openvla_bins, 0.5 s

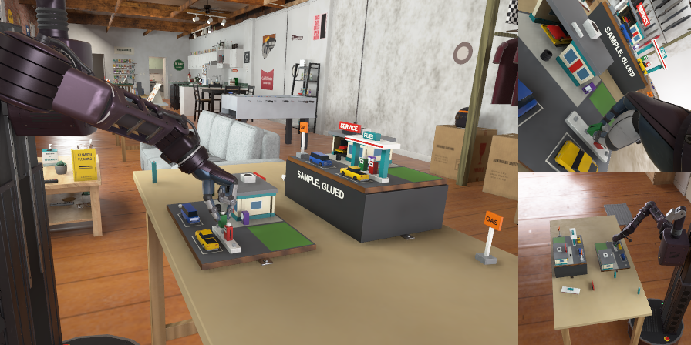R -75 87 764, 9 100 2, 91 -9 41, 3, tips 13 28 104, 13 49 105, 6 38 52, -9 36 47, -18 35 43. Base. Camera 1187, 3 -97 -25

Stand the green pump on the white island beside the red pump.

128 137 130 128 128 127 0 128 128 128 128 128 128 128 128 128 128 128 128 128 128 128 128 128 128
